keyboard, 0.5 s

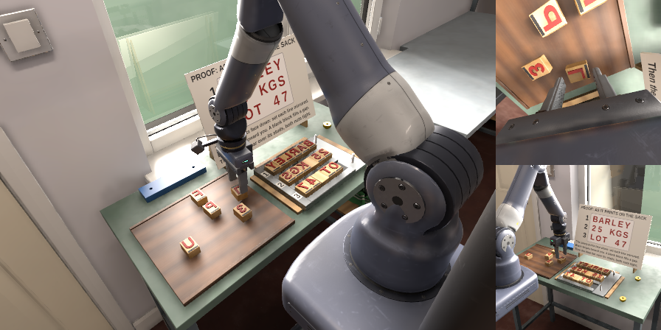R -72 565 631, 0 100 0, -51 0 86, 49. Base. Camera 621, -5 63 78, 100 8 0

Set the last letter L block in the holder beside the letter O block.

> f23
